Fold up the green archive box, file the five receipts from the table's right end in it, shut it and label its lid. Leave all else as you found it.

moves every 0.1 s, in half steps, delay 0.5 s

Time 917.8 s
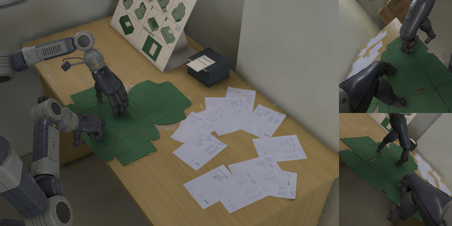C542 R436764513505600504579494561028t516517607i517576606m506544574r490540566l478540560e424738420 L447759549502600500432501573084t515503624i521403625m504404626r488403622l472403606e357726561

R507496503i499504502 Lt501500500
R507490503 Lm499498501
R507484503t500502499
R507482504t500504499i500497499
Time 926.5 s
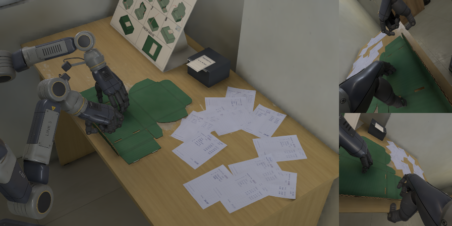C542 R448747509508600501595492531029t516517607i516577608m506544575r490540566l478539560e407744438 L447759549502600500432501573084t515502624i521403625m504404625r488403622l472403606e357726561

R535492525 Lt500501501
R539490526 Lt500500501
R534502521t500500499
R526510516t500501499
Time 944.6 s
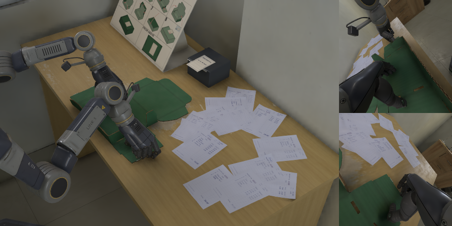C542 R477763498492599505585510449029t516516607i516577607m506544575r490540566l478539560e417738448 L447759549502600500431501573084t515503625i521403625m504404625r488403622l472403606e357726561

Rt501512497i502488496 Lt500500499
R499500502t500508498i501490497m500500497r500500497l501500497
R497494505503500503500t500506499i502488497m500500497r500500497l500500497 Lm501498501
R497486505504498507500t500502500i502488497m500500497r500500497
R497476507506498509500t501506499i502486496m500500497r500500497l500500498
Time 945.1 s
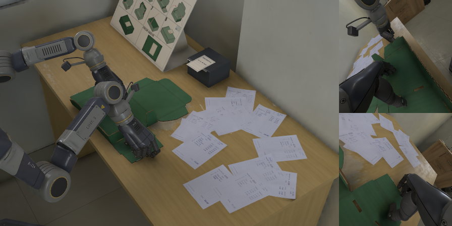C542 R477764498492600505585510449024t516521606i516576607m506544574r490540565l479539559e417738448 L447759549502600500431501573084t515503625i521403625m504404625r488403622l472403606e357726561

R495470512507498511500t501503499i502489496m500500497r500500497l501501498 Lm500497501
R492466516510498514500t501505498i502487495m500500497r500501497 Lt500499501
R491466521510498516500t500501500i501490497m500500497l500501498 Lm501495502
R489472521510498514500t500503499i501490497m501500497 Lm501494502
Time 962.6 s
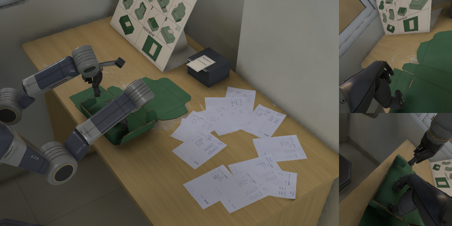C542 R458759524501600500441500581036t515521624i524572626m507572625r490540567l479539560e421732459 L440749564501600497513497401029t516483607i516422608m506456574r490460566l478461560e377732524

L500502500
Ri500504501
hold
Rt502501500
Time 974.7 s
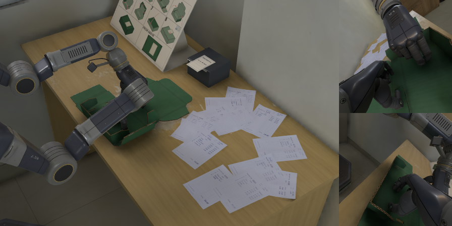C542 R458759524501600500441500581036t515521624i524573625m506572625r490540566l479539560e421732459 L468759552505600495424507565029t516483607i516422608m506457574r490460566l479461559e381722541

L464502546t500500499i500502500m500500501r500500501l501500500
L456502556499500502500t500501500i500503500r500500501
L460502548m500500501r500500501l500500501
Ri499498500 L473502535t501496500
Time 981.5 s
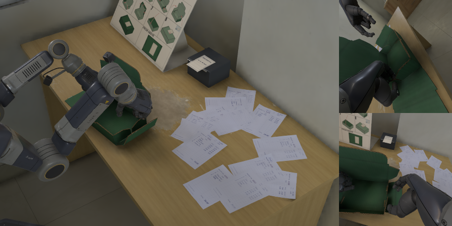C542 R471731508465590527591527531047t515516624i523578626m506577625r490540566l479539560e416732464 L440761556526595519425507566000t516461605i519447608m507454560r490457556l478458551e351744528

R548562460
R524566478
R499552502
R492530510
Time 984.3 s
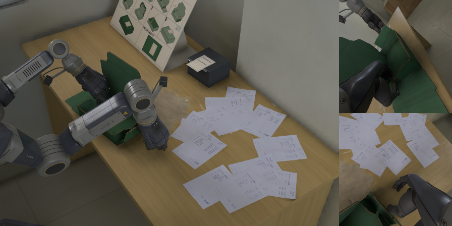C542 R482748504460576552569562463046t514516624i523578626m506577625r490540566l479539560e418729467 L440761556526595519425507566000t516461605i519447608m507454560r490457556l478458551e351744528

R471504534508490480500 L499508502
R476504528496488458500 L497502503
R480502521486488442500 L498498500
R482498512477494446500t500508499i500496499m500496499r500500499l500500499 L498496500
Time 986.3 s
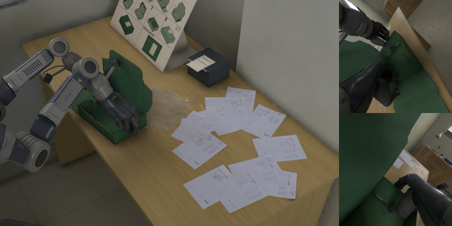C542 R466757520510599501580492441037t515518624i524570625m506571625r490540565l479539559e400732471 L440760556525595518425507566000t516460605i519447609m507455562r490457556l478458551e352743529

R505504488m500499500l500500499
R504502491t500506499i500499500m500498500
R504500493t500506499i500499500
R503498493t500507499i500499500
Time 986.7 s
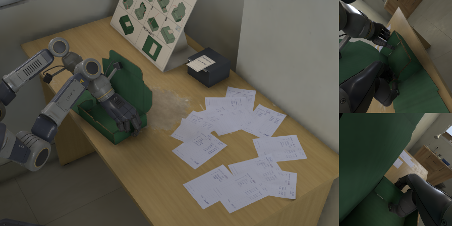C542 R467758518510599500580492441031t515521624i524567625m506568624r490541562l479539557e401733470 L440760556525595518425507566000t515460605i519447609m507455562r490457556l478458551e352743529

R503496493i500499500m500499500
Ri500499500
R503496495i500499500m500499500
Rt499506499i500499500m500499500
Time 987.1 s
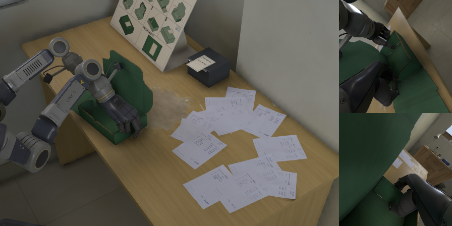C542 R467758518510600500580492441029t516522624i524566625m506566624r490541562l479539557e401733470 L440760556525595518425507566000t515460605i519447609m507455562r490457556l478458551e352743529

Ri500499500m500499500
Ri500499500m500499500
Rt499506499i500498500m500499500
Rm500499500
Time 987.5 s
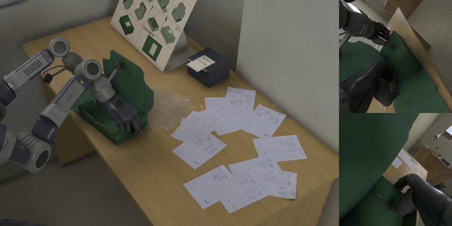C542 R467757517510600500580492441026t517524624i524565625m506565624r490541563l479539556e401733470 L440760556525595518425507566000t515460605i519447609m507455562r490457556l478458551e352743529

hold
Rt499506499m500499500
R501500496498500500500t499505500
R500502500496496507500t500501500
R499504504493492514500t500499500i500501500m500501500
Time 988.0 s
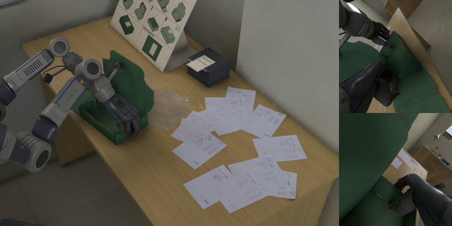C542 R467757517510599500580492441023t517525624i524563625m506564624r490541563l479539556e401733470 L440760556525595518425507566000t515460605i519447609m507455562r490457556l478458551e352743529

R499508506490490519500t500497500i500501500m500502500
R499508504491492521500t498501500m500501501r500499503l500500503
R500504500498496517500t499512498i499494499m500496499r500499502l500500502
R501504498504498509500t501525493i498487496m500489496r500500499l500501500
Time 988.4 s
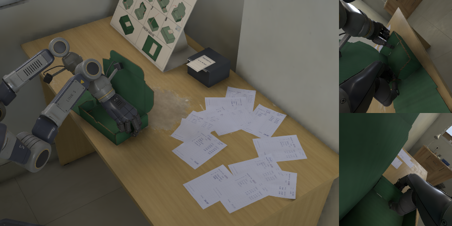C542 R467757518508600498581493442022t517527624i524564625m506563624r490541563l479539556e401732471 L440760556525595518425507566000t515460605i519447609m507455562r490457556l478458551e352743529

R503504495508500508500t503537485i497479493m499483492r500500497l501500497
R504502493510500508500t504538482i497476491m499482491l501500497
R504502493510500508500t504538481m499482491r500500497l501500498
R504502493511502510500t504538481i497477491m500484492r500500497l500500498
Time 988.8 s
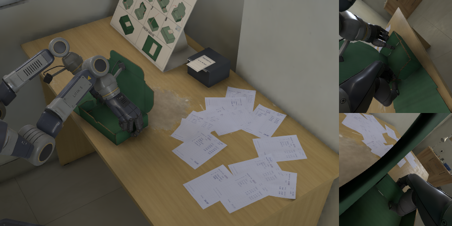C542 R467758518494600493585501447025t516525624i524567625m506564625r491540564l479539558e404729474 L440760556525595518425507566000t515460605i519447609m507455562r490457556l478458551e352743529

R503500495511502510500t505534482i496478491m500485493l500500498
R503498495511500510500t504531484r499500497l500500498
R503498495511500510500
R503498495511502510500t502533482i500484493m496486493r500501498l500501498
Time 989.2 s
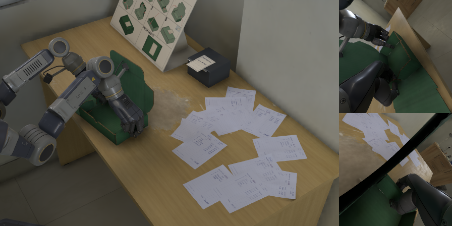C542 R468759518488599500584510447009t515535622i524561624m506557622r491540561l479539555e405730473 L440760556525595518425507566000t515460605i519447609m507455562r490457556l478458551e352743529

R501498496508502508500
R501498496508500506500
Rt502534481m502491495r499501499l500501499
hold
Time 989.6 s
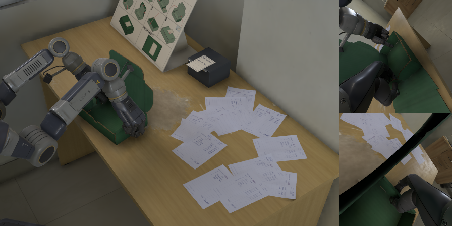C542 R468759517481598507583520447004t518536623i520556623m509555622r490540558l479540553e405730473 L440760556525595518425507566000t516460605i519447609m507455562r490457556l478458551e352743529

hold
Rt500534481r500502499
hold
R500496498
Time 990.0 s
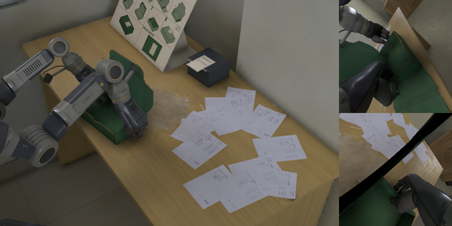C542 R468759517477596512581526448003t518536623i522556623m502552621r490541557l479541552e406730473 L440760556525595518425507566000t515460605i519447609m507455562r490457556l478458551e352743529

hold
hold
Rt498534481m501490495
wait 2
R498496499497504486500
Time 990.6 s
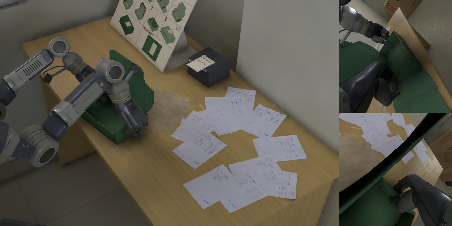C542 R468758517477597512581526448004t519536623i522556623m504553622r490543556l478541551e406730473 L440760556525595518425507566000t516460605i519447609m507455562r490457556l478458551e352743529

R494494501493506469500
R495496503489506463500
R495496503489506463500
R495498503491506461500
R497498503491506463500t498532483i498483492
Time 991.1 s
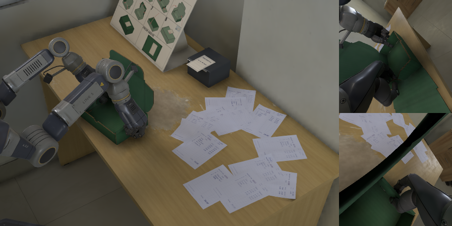C542 R469758517478597512581524447004t519536623i522556623m507554622r490543556l478541551e405730472 L440760556525595518425507566000t515460605i519447609m507455562r490457556l478458551e352743529

R498500500495504479500
R498500500498502492500
Rt499533482i496485493
hold
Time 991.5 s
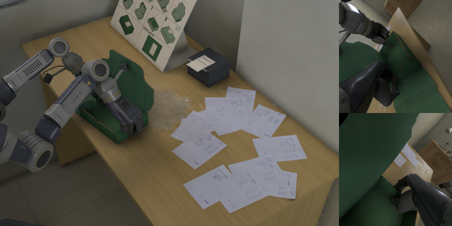C542 R469758517507600503582497442003t518538622i523557624m507555623r490543556l478541551e401734469 L440760556525595518425507566000t515460605i519447609m507455562r490457556l478458551e352743529

R498500500499500494500t499531484i496487494m498491495
R499500504488500482500t497525489i498489495m498494497l500501500
R500502508477502473500t497520491i499491496m499496498
R499502506480502476500t497518493i499492497m500497499
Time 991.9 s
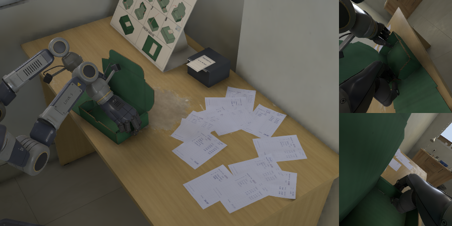C542 R469757517519598499579484441003t517537622i525556624m507554623r490544556l478541551e400734468 L440760556525595518425507566000t516460605i519447609m507455562r490457556l478458551e352743529

R499504502488502482500t497516493i499494497m500499499
R498508500493502489500t497515494i499495498m500499499
R498512499496502493500t497514494m500500499
R498516499t498514495i500496498
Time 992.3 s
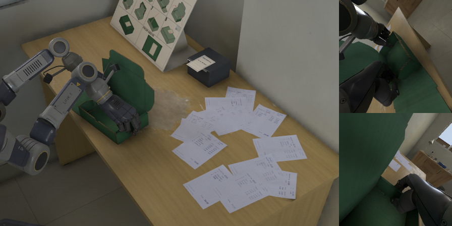C542 R469758518525596493578475443004t516536623i523556624m506554623r490544556l478542551e400733469 L440760556525595518425507566000t516460605i519447609m507455562r490457556l478458551e352743529

R500518498t498513495
R500518498t498513496i500496499
Rt499510497i500497499m500500501r500499499
R500512498502502501500t499503499i500499500m500500501r500499500
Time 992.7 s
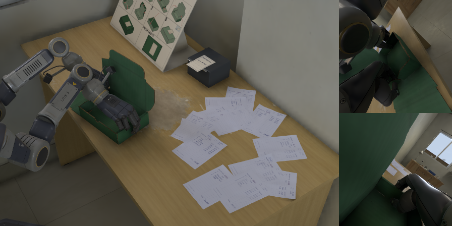C542 R469757519535592484574462445006t515535623i523557624m506555623r490545557l478542551e400733470 L440760556525595518425507566000t516460605i519447609m507455562r490457556l478458551e352743529

R500506498505500505500t500499500i500501500m500501500r500500501
R501496496511498510500t500498500i500502500m500502499r500500501
R501484496518498516500t500499500i499500500m500500499r500500501
R503468495522496522500t500499500i499500500m500501500r500500499
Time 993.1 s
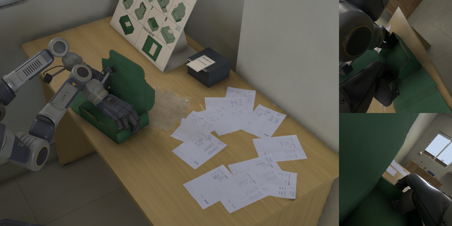C542 R469758519536592483574461445007t514534623i524557624m506556623r490545557l478542551e400733470 L440760556525595518425507566000t516460605i519447609m507455562r490457556l478458551e352743529

R503460493523494521500t500497500i500503500m500504500r500500499
R502462491520492516500i500504499m500504500
R502468489512486509500i500503499
R502470489510484506500t500498500i500502500m500504501r500498503l501498503
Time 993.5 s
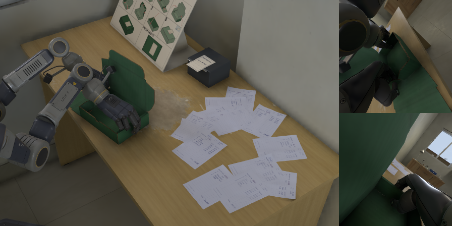C542 R469757519530595489577470444011t514533623i524559624m506557623r490545557l478542551e400733470 L440760556525595518425507566000t516460605i519447609m507455562r490457556l478458551e352743529

R504472489510486506500t501498501i500502501m500504501r500497506l501497504e495504495
R509480488507492503500i500503501m500504501r500498504l500499504
R511488485i500502501m500503501r500499502l500499502
R507494488r500500502l500500502
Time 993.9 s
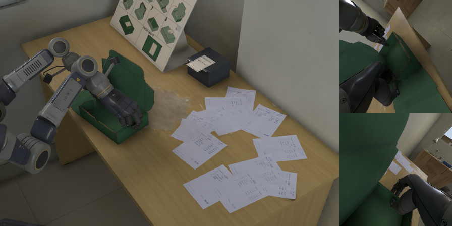C542 R469749518516599506583489445016t514530623i523562624m506561623r490545557l478542551e401734468 L440760556525595518425507566000t516460605i519447609m507455562r490457556l478458551e352743529

hold
Rt500499500r500500502
Rr500500502l501500502
R500500500
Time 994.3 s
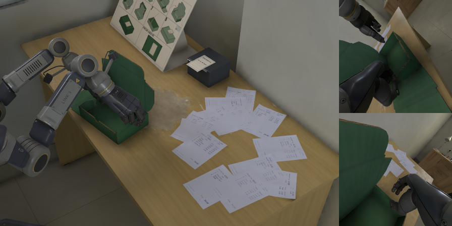C542 R471744516513598512588495452022t515528624i523565625m506565624r490542562l478540555e401735467 L440760556525595518425507566000t516460605i519447609m507455562r490457556l478458551e352743529

R501508498r500499501
R503518497r500499501l500500502
R503522497
R501518498r500499501
R499522496
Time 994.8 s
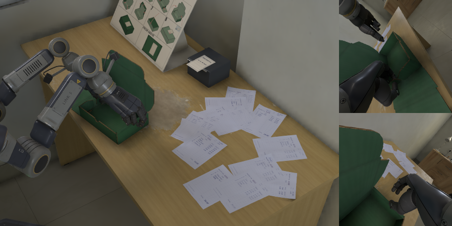C542 R472744515513598512588495452024t515527624i523566625m506566625r490542564l478540557e401735467 L440760556525595518425507566000t516460605i519447609m507455562r490457556l478458551e352743529

R499528496
R501530496t501499501
R503532495t501498502
Rt501497502
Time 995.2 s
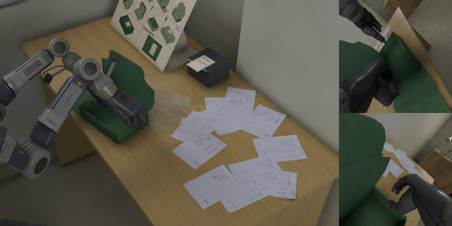C542 R472746515513598513588495452024t515527624i523566625m506566625r490541565l478539559e400735466 L440760556525595518425507566000t516460605i519447609m507455562r490457556l478458551e352743529

hold
Rt501496502
R503532495
Rt501495502
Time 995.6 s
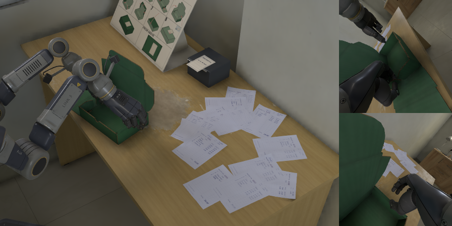C542 R472747516513598514588495452022t515529623i523566625m506566625r490540566l478539560e400736466 L439760556525595518425507566000t515460605i519447609m507455562r490457556l478458551e352743529

Rt502495502
Rt502494503 Lt504483489i504517487
Lt501494496i501507496
Lt500501500i500499500
Rt502493502 Lt500502500i500498500
Lt500504500i500496500
Rt502492501 Lt500505501i499496500
Lt501507501i499493499m500501505r500502503l500502504
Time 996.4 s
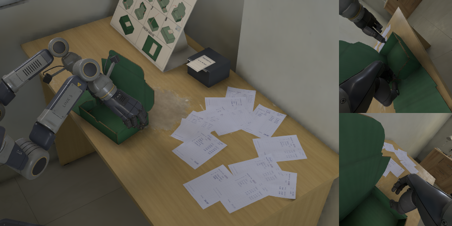C542 R472747516513598514588496452022t514529624i523566625m506566625r490540566l478539560e400735466 L439760556525595518425507566000t515460605i519447609m507455562r490457556l478458551e352743529

Lt501504501m500501506r500502506l500501503
Rt502492501 Lt502502500m500501511r500501504l501502506
Li500499500m500501508r500500502l500501503
Lt501502500i500498500m499500507r500500502l500500503
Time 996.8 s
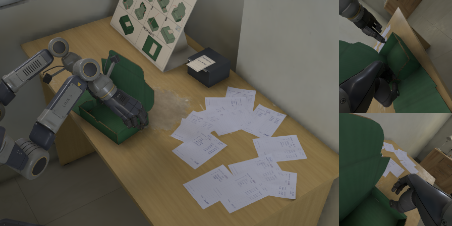C542 R472746515513598514588496452022t515529625i523566625m506566625r490540566l478539560e401735466 L439760556525595518425507566000t515463605i519444609m507455562r490457556l478458551e352743529

Rt502492502 Lm499499509l500500502
R501530498 L503506505t500504500i499497499m499499509r500500502
R501514498t501492502 L503488505i499498500m500498510r500500502
R502494500496496501500t501486502i500506500m500505500 L503468505t500504500i500497499m500498508r500500502l501500501
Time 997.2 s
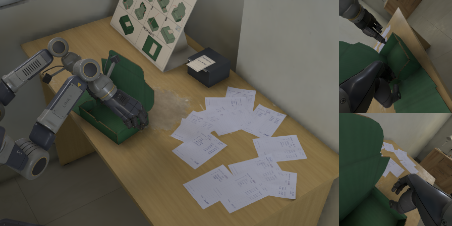C542 R472747515513598514588496452023t515528624i523566625m506566625r490540566l478539560e401736466 L439759556525595518425507566006t517468606i518438608m507456568r490459561l478460555e352743529

R500482500495472497500t500476500i500514500m500514500 L500448498m500499505r500500502
R495472495495446495500t499478499i500517500m500517500 L490436492498494500500t500504500i500496500m500500499
R489470490495432495500t498492499 L478450493494468499500t498510501i499490500m500501497r500501501l500501501
R492474494495428495500t499501499 L473472498487438497500i498491500r500501501
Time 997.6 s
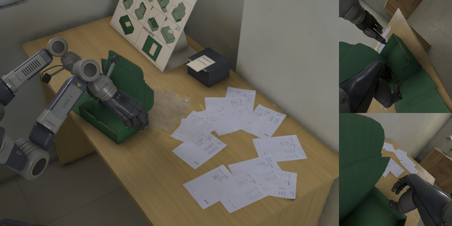C542 R472747515512598514588496452023t517528624i523566625m506566625r490540566l478539560e401736466 L439758555525595518425507566010t517471606i517434608m506457575r490459563l478460558e353743529

R493480497495426495500t499505500 L470484503485426497500m500501494
R493482497495426495500 L470486505485424497500t500503500
R491482498495426497500 L472486504483424496500i500499500
R489482498495426497500 L472484504483424496500
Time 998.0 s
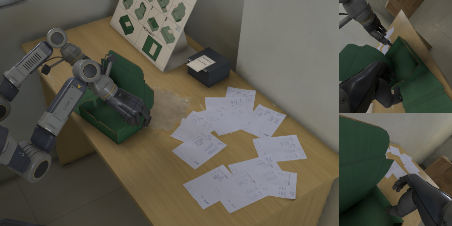C542 R472743515509599513597494478061t516505625i523580625m506581625r490540566l478539560e401739461 L438747556524595518422508562017t517475606i518431608m506455581r490459565l479460559e355742530

R486484501495428495500 L470486505485424497500
R482490504493428496500 L468490505485424497500
R483498508493426497500 L467496508483424498500
R486504511495426497500 L468500512483424498500
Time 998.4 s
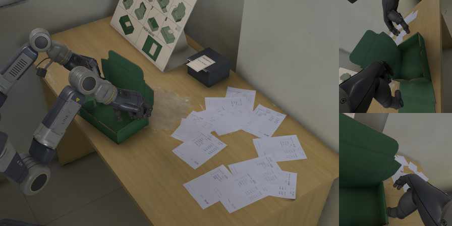C542 R470738514505599513594491534060t515509625i523584625m506584625r490540566l478539560e403741455 L432743556515597518401514509029t516483607i516423607m506456574r490460566l479461560e346746523

R493510512495426497500 L472508513485424497500
R496514511495426497500 L475516514485424497500
R500518510493426497500 L478522513483424498500
R500518508493426497500 L482526512483424498500
